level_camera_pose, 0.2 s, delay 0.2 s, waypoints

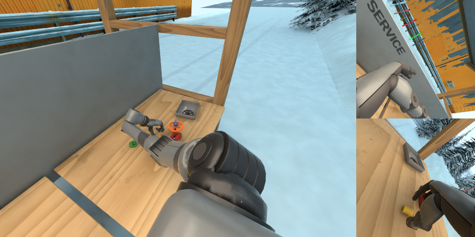R -127 660 626, 21 97 -14, 81 -9 58, 28, tips 17 16 124, 26 77 125, 6 44 75, -13 40 67. L -577 78 -137, 18 -10 98, 93 -30 -20, 96, tips 17 13 122, 29 -106 123, 6 -107 125, -18 -107 121. Base. Head -62 41. Camera 706, 0 65 76, 100 0 0
R468665407521597486581491558028t500500500i500500500m500500500r500500500 L356520216518490598593470480096t500500500i500500500m500500500r500500500 B500500500 E500500

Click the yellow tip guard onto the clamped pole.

R470671406520597485582492556008t501518497i499483497m500500498r500500498
